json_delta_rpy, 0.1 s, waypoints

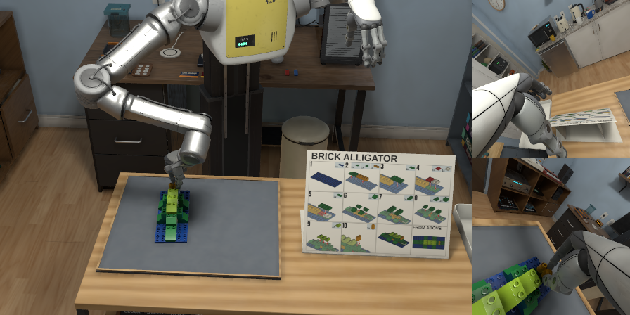R 359 -365 77, -5 1 -100, -98 -19 5, 3, tips 16 37 134, 18 62 135, 7 49 68, -11 47 60. L 578 97 552, 0 0 -100, -100 0 0, 104, tips 9 10 133, 25 -112 135, 6 -113 135, -11 -113 131. Base. Camera 1781 -711 1222, -76 29 -58, 36 93 1

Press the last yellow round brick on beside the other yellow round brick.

{"right": {"position": {"x": 0.3, "y": -0.9, "z": -0.2}, "grip": 0.00, "thumb": {"thumb_x": 0.9, "thumb_y": 26.7, "thumb_z": -10.8}, "index": {"index_x": 4.3, "index_y": -26.5, "index_z": -12.2}, "middle": {"middle_x": -0.1, "middle_y": -1.1, "middle_z": 1.3}, "ring": {"ring_x": 0.0, "ring_y": -0.6, "ring_z": -0.1}}, "left": {"position": {"x": -0.2, "y": -0.3, "z": 0.3}, "rotation": {"roll": 0.0, "pitch": -0.1, "yaw": 0.0}}, "base": {"forward": 0.0, "left": 0.1, "turn_left": 0.0}}
